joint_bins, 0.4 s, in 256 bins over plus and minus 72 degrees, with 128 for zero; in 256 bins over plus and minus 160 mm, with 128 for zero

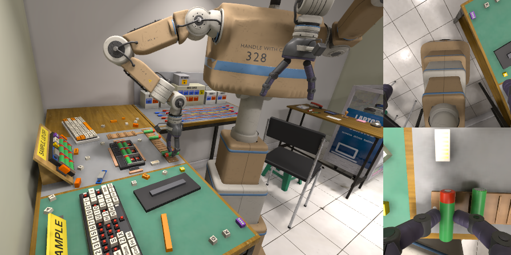R joints 11 71 -87 131 -26 -58 -93, 58 -338 38, 0 -1 -100, -91 -42 0, 11, tips 0 -15 145, 0 13 146. L joints 120 -14 -91 90 -81 29 -75, 283 -26 380, 0 0 -100, 0 -100 0, 126, tips 0 75 146, 0 -74 147. Torso joints 638. Base. Camera 827 -379 482, -91 14 -38, 10 99 11

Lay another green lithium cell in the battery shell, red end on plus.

123 145 132 130 142 133 169 0 128 128 128 128 128 128 128 128 128 128 128 128 128 255 128 128 128 128 128 128 128 128 128 128
